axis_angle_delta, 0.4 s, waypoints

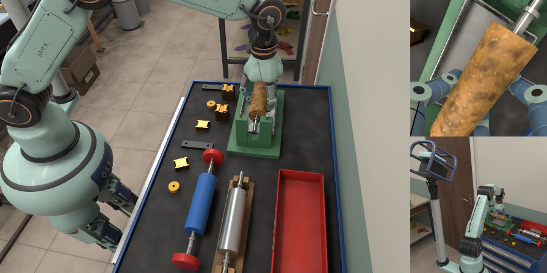R 598 82 1044, 0 0 -100, 98 -17 0, 38, tips 0 -28 151, 20 17 150, -21 17 150. Base. Camera 542 -523 1572, -13 67 -74, 99 6 -12

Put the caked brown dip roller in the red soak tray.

position: 0.1 -0.4 7.4; rotation: -0.61 0.23 0.76 0.7; gripper: 2.3; thumb: 0.0 2.5 -0.9; index: -0.1 -1.3 -0.2; middle: 0.1 -1.3 -0.2
base: 0.0 0.0 0.0
